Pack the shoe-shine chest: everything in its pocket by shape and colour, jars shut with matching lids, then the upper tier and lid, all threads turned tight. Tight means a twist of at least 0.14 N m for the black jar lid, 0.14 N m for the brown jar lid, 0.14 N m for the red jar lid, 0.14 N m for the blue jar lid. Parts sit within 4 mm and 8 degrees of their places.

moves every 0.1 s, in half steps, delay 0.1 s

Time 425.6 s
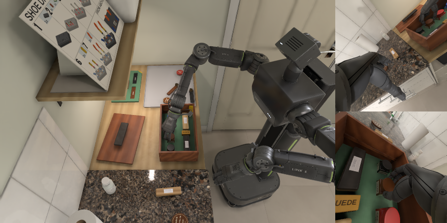C551 R496758422497600496449495414031t513519604i521564605m504562604r492533552l483533547e539687506 L554724349500600500600500503081t513510603i518411604m503410605r489410602l476412586e647664326

R502498501500520500500m500479492r500500498l500500498
R502500501500540500500e501486487
R504500501500558500500r500500498l500500498
R502500501498562501500
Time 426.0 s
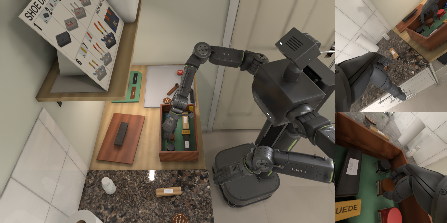C551 R496758422497600496438495422031t510519604i519563605m504562605r492533550l482533545e539685505 L554724349500600500600500503081t513510603i518411604m503410605r489410602l476412586e647664326

R501500504498556501500
R499498504498540501500t512538482i498478493r500501498l500501499
hold
hold
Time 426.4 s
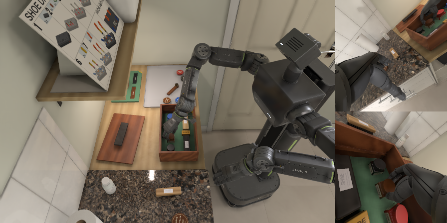C551 R496758421496600496418495442029t505520603i521561605m505562605r492534548l482534544e539685503 L554724349500600500600500503081t513510603i518411604m503410605r489410602l476412586e647664326

Rt515536484i496480494m500480492r499501499l500501499
Rt516535484
Rt517535485m500481493
Rt512524493i497487497m500487496
Rt502506499i499497499m500497499
R501498504501502502500t499500500i500501500m499500500
